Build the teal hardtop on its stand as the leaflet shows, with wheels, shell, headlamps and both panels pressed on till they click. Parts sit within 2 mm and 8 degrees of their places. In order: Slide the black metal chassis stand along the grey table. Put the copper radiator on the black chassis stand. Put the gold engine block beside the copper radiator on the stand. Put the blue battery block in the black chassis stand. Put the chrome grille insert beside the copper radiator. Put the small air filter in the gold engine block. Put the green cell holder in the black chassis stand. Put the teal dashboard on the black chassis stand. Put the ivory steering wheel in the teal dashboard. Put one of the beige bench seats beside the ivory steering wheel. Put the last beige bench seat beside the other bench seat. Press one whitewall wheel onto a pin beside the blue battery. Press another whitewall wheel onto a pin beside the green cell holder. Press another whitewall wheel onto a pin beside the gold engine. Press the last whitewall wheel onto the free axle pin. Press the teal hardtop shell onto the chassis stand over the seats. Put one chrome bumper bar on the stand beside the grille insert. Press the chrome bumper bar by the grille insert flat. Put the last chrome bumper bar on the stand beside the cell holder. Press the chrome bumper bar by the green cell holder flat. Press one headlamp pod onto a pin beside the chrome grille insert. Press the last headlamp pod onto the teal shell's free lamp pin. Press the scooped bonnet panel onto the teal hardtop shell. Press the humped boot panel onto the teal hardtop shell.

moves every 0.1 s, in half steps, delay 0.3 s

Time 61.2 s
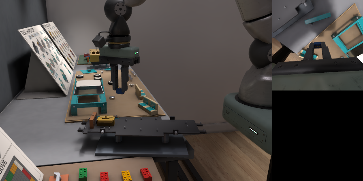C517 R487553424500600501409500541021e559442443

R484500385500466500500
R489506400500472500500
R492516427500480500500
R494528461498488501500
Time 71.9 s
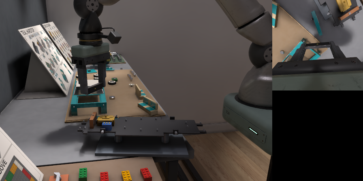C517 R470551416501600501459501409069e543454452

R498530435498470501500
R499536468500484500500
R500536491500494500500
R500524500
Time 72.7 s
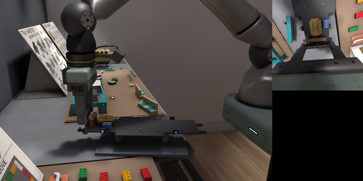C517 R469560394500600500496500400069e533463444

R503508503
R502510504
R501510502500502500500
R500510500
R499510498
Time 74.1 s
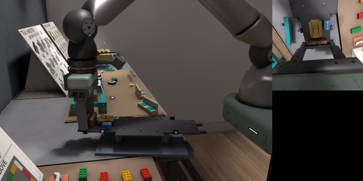C517 R469564394500600500495500400075e532464444

R500488500
R500468500
R500450511500508500500
R503442527500524500500
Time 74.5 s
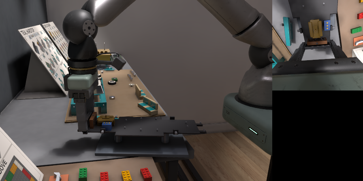C517 R469563394500600500495500400074e533463444

R505444552500546500500
R508452577500570500500
R509462594500582500500
R510468598502584499500
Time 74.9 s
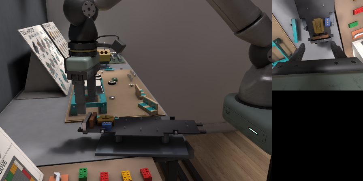C517 R470551400500600500476500403074e539457446

R511470600502584499500
R511472600500584500500
R511472600500584500500
R511472600500586500500
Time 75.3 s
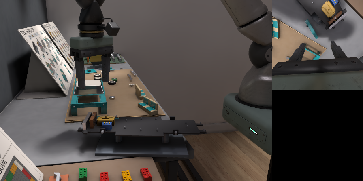C517 R472543421500600500422500437074e550448451

R511474600500584500500
R509474601500584500500
R509482601501584497500
R512494602501584497500
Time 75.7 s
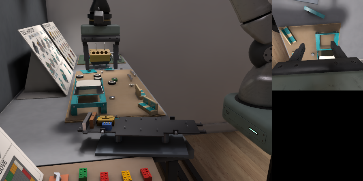C517 R475537444499600500400499497074e558444454

R511520594500584500500
R509550581501584502500
R504576559502584499500
R502592534500584500500
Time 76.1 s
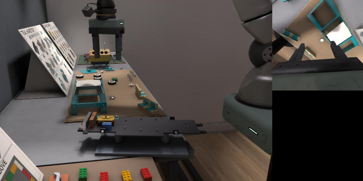C517 R478537466500600500419500559074e560443457

R503594516500574500500
R501586506500556500500
R501572502503534501500
R500554500503514501500
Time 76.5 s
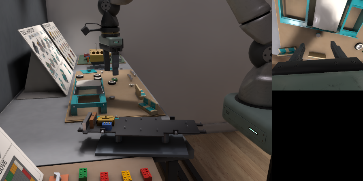C517 R478555475500600500469501595074e553448458

R502534499
R500514500
R500502500
hold
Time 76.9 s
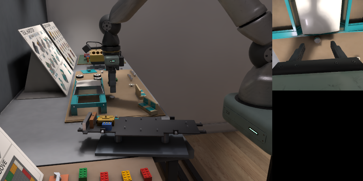C517 R478568475500600501484499599074e547452458

hold
R499514498498500501460
R499526498
R497528499
R500522500
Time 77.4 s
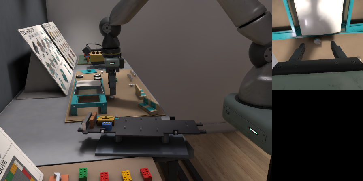C517 R478569475500600500484499599069e546453459

R500518500
R500514500
hold
hold
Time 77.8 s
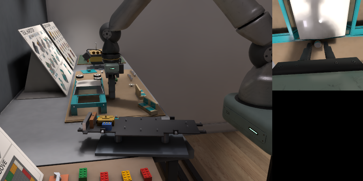C517 R478574475500600500484500599034e543455460

hold
R500500500500500500466
hold
hold
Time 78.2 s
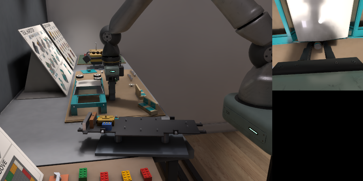C517 R478576475500600500484500599034e543455460

hold
R500488500
R500468500
R500446496500494500500
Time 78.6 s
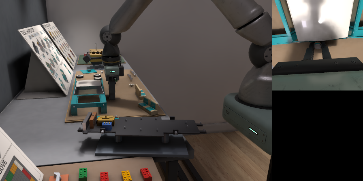C517 R478576475500600500484500599021e543455460

R501428488499482498500
R501414467499468498500
R501410438500456500500
R504426409502448499500
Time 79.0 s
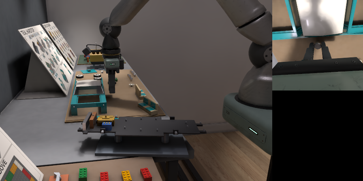C517 R478565474500600500478500597021e549451458

R505456387500444500500
R504482374500444500500
R506498370500444500500
R506508369499444498500
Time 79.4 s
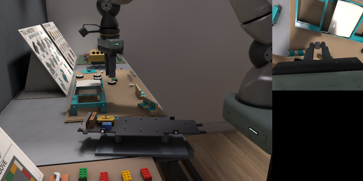C517 R479549455500600500443500582021e557444452

R506510369499446498500
R505510371500446500500e480510474
R505510373498446501500
R504512385498452501500
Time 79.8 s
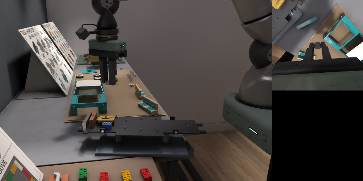C517 R480550426501600500414500551021e555445444

R506512404500460500500
R504514429500468500500
R502520449498476501500
R500518470498486501500
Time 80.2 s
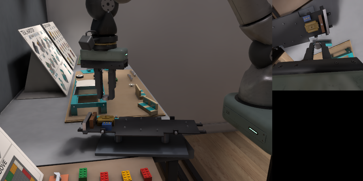C517 R481552401500600501401500516021e550448438

hold
hold
hold
hold
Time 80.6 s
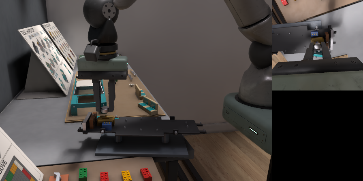C517 R481555393500600500400500504021e547450435

R502506499
R503512501
R503512501
R500510500
R500510500
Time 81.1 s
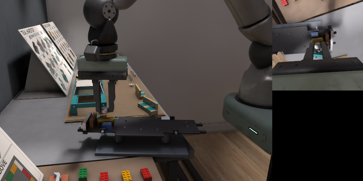C517 R482557393500600500400500504021e546451435

R500510500
R500508500
R500508500
hold
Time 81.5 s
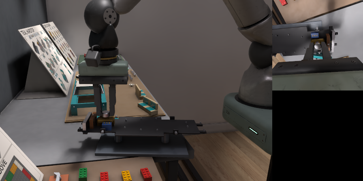C517 R482558393500600500400500504021e545451435

hold
R500502500500500500510
R500502500500500500506
hold
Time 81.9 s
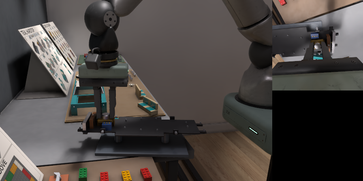C517 R482559393500600500400500504021e545452435

hold
R500488500
R500468500
R500460520500510500500
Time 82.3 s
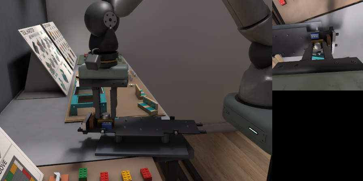C517 R482560393500600500400500504027e545452435

R497466554500530500500
R495480588500550500500
R495492613500564500500
R495502627499570498500
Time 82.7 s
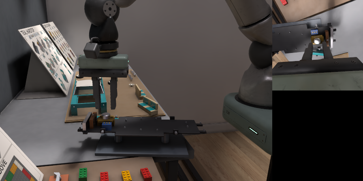C517 R481552398500600500401500515027e549448437

R494506630499572498500
R494508630502572499500
R494508631502572499500
R494508631500572500500
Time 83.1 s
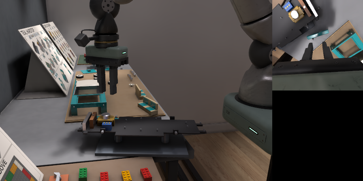C517 R480552425500600499422501562027e554445444

R494510630500572500500
R494508630502572499500
R494508630502572499500
R494508631501572502500
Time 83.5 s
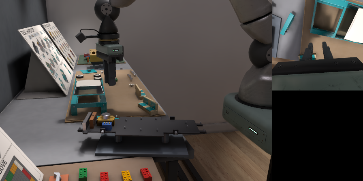C517 R479554454500600499467501594027e554445451

R494510631501574502500
R494508630502574499500
R494508630502572499500
R494508630500572500500
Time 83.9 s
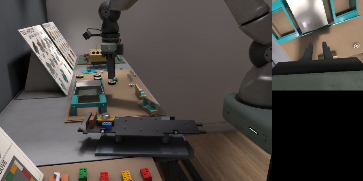C517 R478556484500600500523500597027e550449459

R494508631500572500500
R494512630503570501500
R494518625503570501500
R495524609501564502500
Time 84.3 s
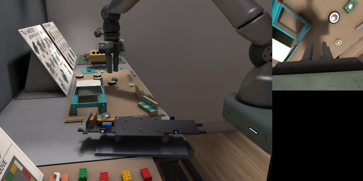C517 R477558513501600499572500570027e543458468

R496530589500552500500
R497532563500538500500
R498536536501524502500
R500528515501514502500
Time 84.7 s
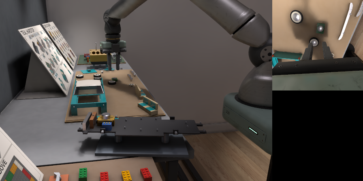C517 R476563537501600500596500528027e537470480

R500514504
hold
hold
hold
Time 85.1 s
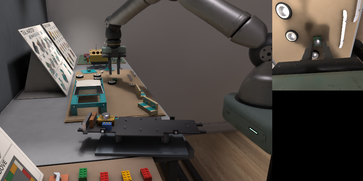C517 R476568542500600499599500516027e535475483

R500500500502500499511
R500500500
R500500500500500500500
R500500500
R500506500
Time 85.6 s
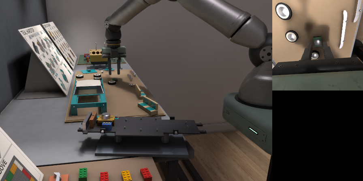C517 R476568542500600500599500516038e534475482

R500520500
R500526500
R500526500
R500522500
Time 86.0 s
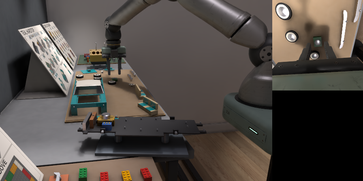C517 R476570542500600500599500516038e534476483

R500516500
R499508498
hold
hold
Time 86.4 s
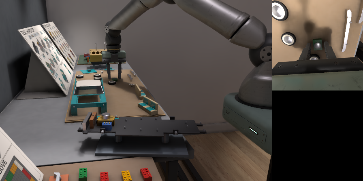C517 R476575542500600500599500516038e533478484

hold
R500500500500500500462
hold
hold
hold
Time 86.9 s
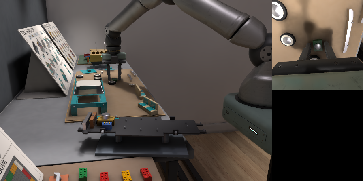C517 R476575542500600500599500516038e533478484

R502488499
R501468497
R507456482
R517454455500502500500
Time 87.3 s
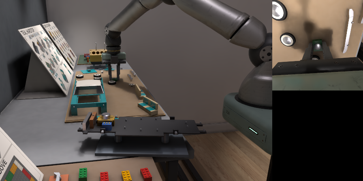C517 R476575542500600500599500516026e533478483

R528458424500504500500
R539468400500504500500
R544480387500504500500
R546488381499504498500
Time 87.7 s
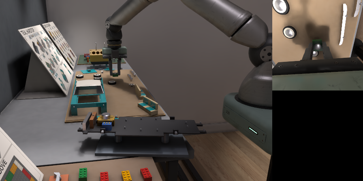C517 R478566535500600500599500515026e538466475

R545492380499504498500
R545492380499506498500
R546492381499506498500
R546494381499504498500
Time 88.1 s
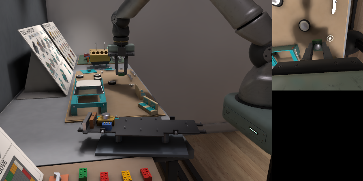C517 R488562510500600500599500512026e548451459

R545494380500504500500
R545494380500504500500
R544492382499504498500
R544492382497506499500
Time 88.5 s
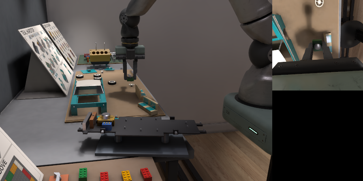C517 R498560483500600501600500508026e559442447

R545494380
R545494380500504500500
R545492380499506498500
R546492381
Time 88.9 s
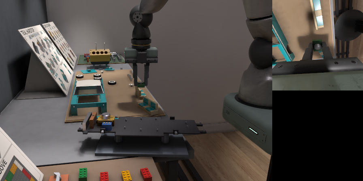C517 R508559456500600500600500504026e572436438

R544494382500504500500
R544494380500506500500
R544494380
R546496386497504499500
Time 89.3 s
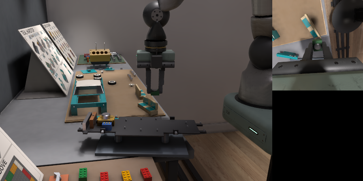C517 R518557429500600500600500501026e582434434

R540500397497504499500
R532504414500504500500
R523512438
R514520461
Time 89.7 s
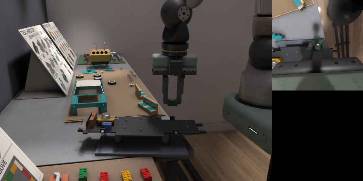C517 R528556404500600500600500498026e586433429

R505520482
hold
R502502499
R500500500
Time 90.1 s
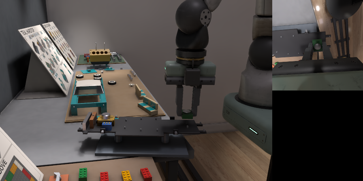C517 R532560392500600501600500496026e583435424

R499500498500502500500
hold
hold
R498504501
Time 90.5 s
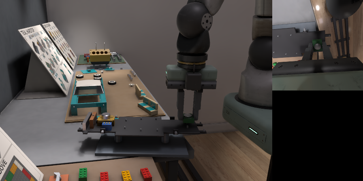C517 R532560391500600500600500496026e583435424

R498508501
R500510500
R500510500
R500510500
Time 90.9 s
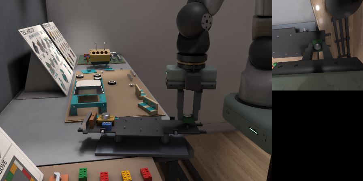C517 R532561391500600500600500495026e583435424

R500510500
R500508500
R500506500
hold
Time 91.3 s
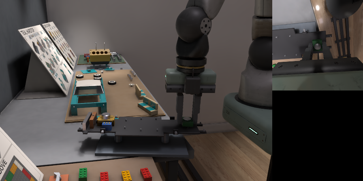C517 R532563391500600500600500495026e581436422

R500502500
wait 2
R500502500500500500510
R500502500500500500505
hold
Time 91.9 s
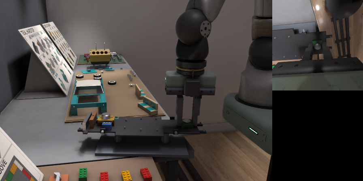C517 R532564391500600500600500495026e581436422

hold
R500488500
R500468500
R484458507500488500500
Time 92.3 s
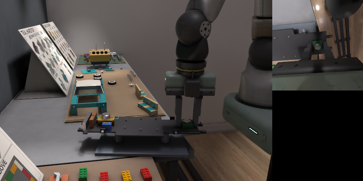C517 R532564391500600500600500495031e581436422

R457460521500470500500
R426468535500450500500
R401476548500432500500
R384486555500424500500
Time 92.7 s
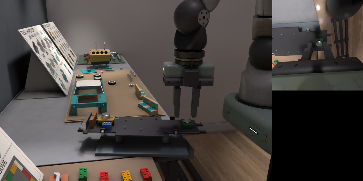C517 R527556393500600500600500506031e583434426

R381492557500420500500
R383500556500420500500e421528513
R384514555500422500500e412536519
R401530548500428500500
